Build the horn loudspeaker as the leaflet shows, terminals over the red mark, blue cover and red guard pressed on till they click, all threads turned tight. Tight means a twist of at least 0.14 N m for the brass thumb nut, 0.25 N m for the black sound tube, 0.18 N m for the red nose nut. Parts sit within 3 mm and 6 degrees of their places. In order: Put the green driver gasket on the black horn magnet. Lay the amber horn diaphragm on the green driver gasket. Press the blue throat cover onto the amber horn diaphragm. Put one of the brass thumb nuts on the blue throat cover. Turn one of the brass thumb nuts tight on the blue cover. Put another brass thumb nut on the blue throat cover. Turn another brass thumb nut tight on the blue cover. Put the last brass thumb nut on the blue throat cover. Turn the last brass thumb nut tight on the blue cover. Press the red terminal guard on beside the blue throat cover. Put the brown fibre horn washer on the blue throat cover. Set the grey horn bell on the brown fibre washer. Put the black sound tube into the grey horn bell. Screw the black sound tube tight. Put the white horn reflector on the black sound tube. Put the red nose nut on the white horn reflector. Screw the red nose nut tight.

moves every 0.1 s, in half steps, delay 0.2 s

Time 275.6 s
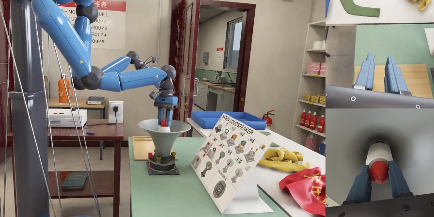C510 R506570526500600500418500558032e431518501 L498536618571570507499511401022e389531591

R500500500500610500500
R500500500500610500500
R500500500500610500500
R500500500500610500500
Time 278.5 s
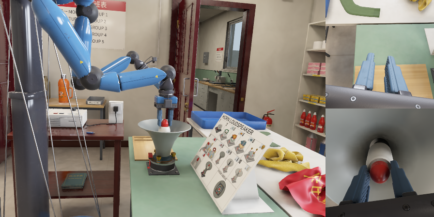C510 R506570526500600500590500544038e431519501 L498536618571570507499511401022e389531591

R500500500500400500500
R500500500500400500500
R498500500500400500500
R498500500500400500500
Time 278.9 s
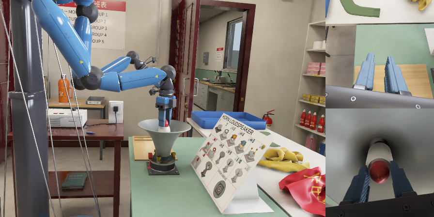C510 R506570526500600500544500590038e431519501 L498536618571570507499511401022e389531591

R500498500500400500500
R500498500500408500500
R500500500500442500500
hold
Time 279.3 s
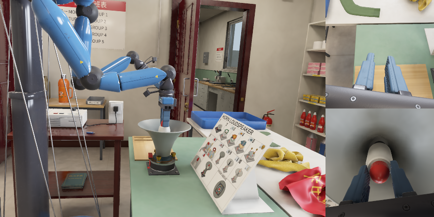C510 R506570526500600500470500595038e431519501 L498536618571570507499511401022e389531591

hold
R500498500500500500492
hold
hold
hold
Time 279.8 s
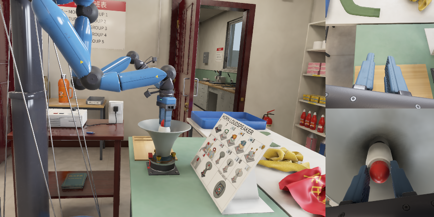C510 R506570526500600500454499589038e431518501 L498536618571570507499511401022e389531591

hold
hold
R498500500500508500500
R498500500500542500500
R500500500500580500500
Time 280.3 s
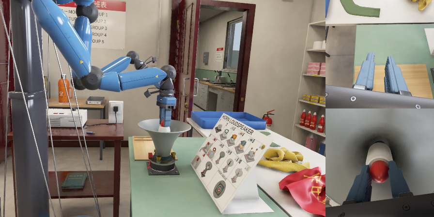C510 R506570526500600500454499589032e431518501 L498536618571570507499511401022e389531591

R500500500500596500500
R498500500500600500500
R500500500500602500500
R500500500500600502500
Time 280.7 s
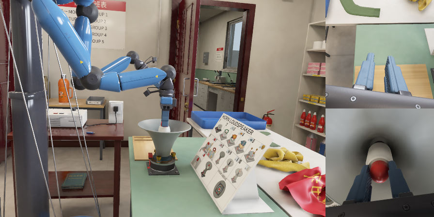C510 R506570526500600500503500600032e431518501 L498536618571570507499511401022e389531591

R500500500500600500500
R500500500500600500500
R500500500500600500500
R500500500500602500500
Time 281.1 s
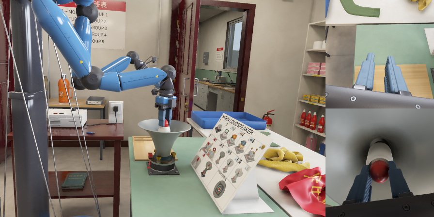C510 R506570526500600500571500570032e431518501 L498536618571570507499511401022e389531591

R500500500500600500500
R500500500500600500497
R500500500500602500500
R500500500500594498500
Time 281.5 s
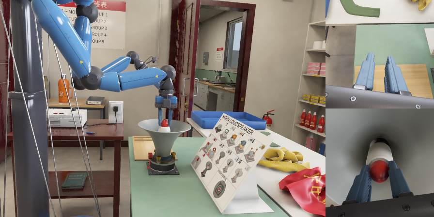C510 R506570526500600500600500493033e431518501 L498536618571570507499511401022e389531591

R500500500500560498500
hold
R500500500500504500500
R500500500500500500490
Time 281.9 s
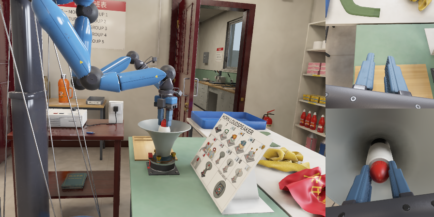C510 R506570526500600500582500443032e431519501 L498536618571570507499511401022e389531591

R500500500500500500490
R500500500500506500500
R500500500500528500500
R500500500500548500500
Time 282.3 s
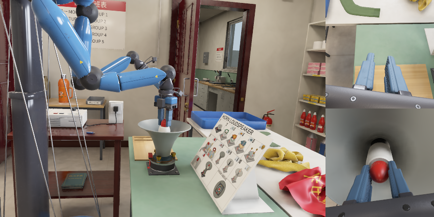C510 R506570526500600500581500441031e431519501 L498536618571570507499511401022e389531591

R500500500500536500500
hold
R500500500500504500500
hold
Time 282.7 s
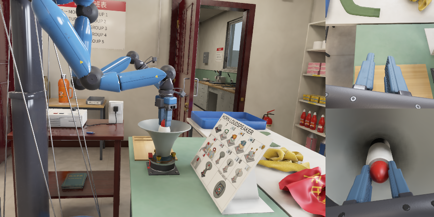C510 R506570526500600500566500425031e431519501 L498536618571570507499511401022e389531591

R500500500500502500512
hold
hold
hold
R500496500
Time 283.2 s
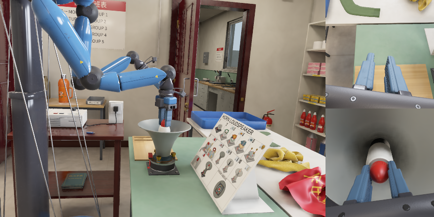C510 R506570526500600500565500424035e431519501 L498536618571570507499511401022e389531591

R498476500
R501456496500502498500
R505446483501506494500
R511448465502510488500
